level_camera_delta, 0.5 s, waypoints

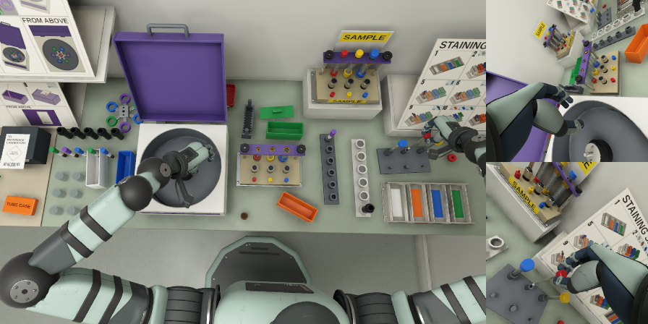R 535 866 300, -1 100 0, 2 1 100, 10, tips 13 26 105, 20 48 106, 6 50 106, -8 34 52. L -112 822 203, 1 100 0, -66 1 -75, 34, tips 13 -16 104, 20 -63 105, 5 -63 106, -8 -34 55. Base. Camera 1036, 0 97 25, 100 0 0

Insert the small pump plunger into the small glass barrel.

R441398496501500501490t501507498i500498500m500496498r500501498 L499500500500500500501t500500500i500500500m500499500r500500500 B500500500
